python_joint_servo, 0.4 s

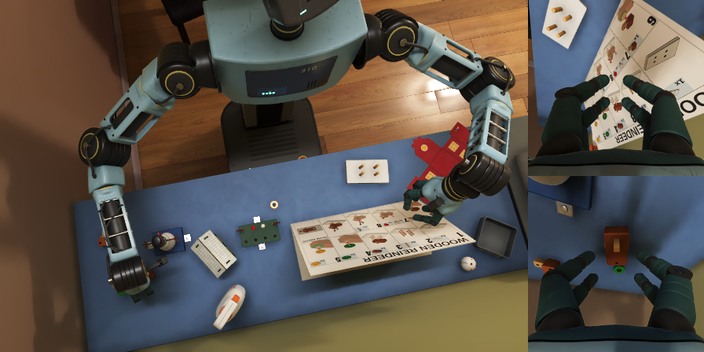R joints 31 58 -28 85 46 -92 -9, 498 -491 806, 8 -27 -96, 95 31 0, 54, tips 18 -35 131, 19 35 131, -19 35 131, -19 -35 131. L joints 44 62 -26 116 -96 102 73, 450 266 968, 16 -22 -96, 86 51 3, 17, tips 18 17 131, 19 -16 131, -19 -17 131, -19 16 131. Torso joints 641. Base. Camera 466 -126 1869, -18 4 -98, 18 98 0
right.servo_j([0.545, 1.004, -0.483, 1.479, 0.802, -1.612, -0.159])
right.gripper.move(0.054)
right.move_thumb(0.018, -0.035, 0.131)
right.move_index(0.019, 0.035, 0.131)
right.move_middle(-0.019, 0.035, 0.131)
right.move_ring(-0.019, -0.035, 0.131)
left.servo_j([0.772, 1.074, -0.460, 2.031, -1.683, 1.778, 1.270])
left.gripper.move(0.017)
left.move_thumb(0.018, 0.017, 0.131)
left.move_index(0.019, -0.016, 0.131)
left.move_middle(-0.019, -0.017, 0.131)
left.move_ring(-0.019, 0.016, 0.131)
torso.move(0.641)
base.move(0.000, 0.000, 0.000)

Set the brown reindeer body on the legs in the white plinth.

right.servo_j([0.514, 0.979, -0.494, 1.440, 0.782, -1.544, -0.157])
right.gripper.move(0.055)
right.move_thumb(0.018, -0.036, 0.131)
left.move_ring(-0.019, 0.017, 0.131)
